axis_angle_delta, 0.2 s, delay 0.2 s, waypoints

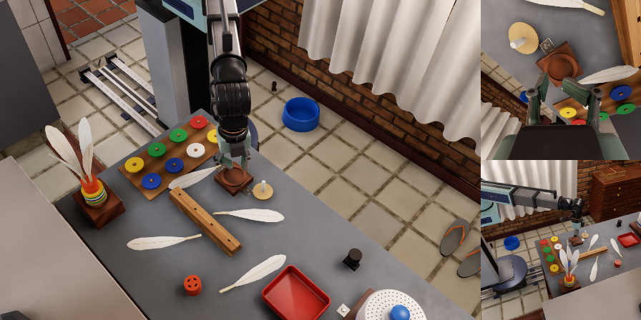R 603 -433 66, 0 0 -100, -50 -87 0, 44. Base. Camera 1089 -887 915, -45 44 -78, 70 72 1

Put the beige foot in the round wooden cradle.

position: 3.3 1.0 1.9; rotation: -0.46 -0.73 -0.51 0.2; gripper: 3.4
base: -0.1 0.0 0.0
